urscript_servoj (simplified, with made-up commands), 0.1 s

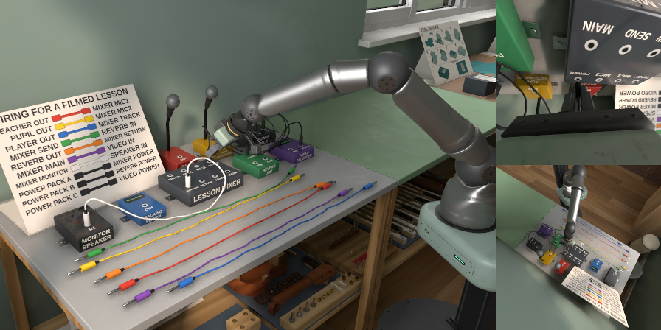R joints 8 44 -30 80 11 22 17, 675 -382 74, 42 -49 -76, 76 65 0, 11. Torso joints 328. Base. Camera 994 938 687, -28 -86 -43, -95 30 3
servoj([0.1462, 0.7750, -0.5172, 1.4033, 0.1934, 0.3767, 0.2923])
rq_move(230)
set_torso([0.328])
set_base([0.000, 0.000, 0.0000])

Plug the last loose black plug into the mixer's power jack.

servoj([0.1477, 0.7819, -0.5146, 1.4063, 0.1949, 0.3671, 0.2928])
rq_move(255)
set_base([0.000, 0.000, -0.0005])
